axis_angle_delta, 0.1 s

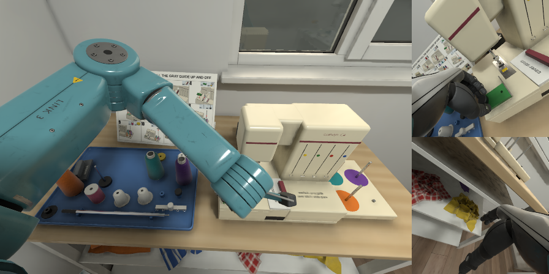R 341 -361 678, 0 0 -100, 100 0 0, 96, tips 15 -12 123, 21 106 124, 4 106 125. L 411 68 916, 0 -1 -100, -90 -44 1, 23, tips 15 -28 124, 24 -66 125, 7 -66 126. Base. Head 22 42. Camera 160 31 1332, 69 28 -67, 38 -93 0

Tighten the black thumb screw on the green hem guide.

right position: 0.0 0.0 0.0
left position: 0.0 0.0 0.0; rotation: 0.02 0.01 1.00 26.5; gripper: 1.6; thumb: 0.0 -0.5 0.0; index: 0.0 0.5 0.0; middle: 0.0 0.5 0.0
base: 0.0 0.0 0.0
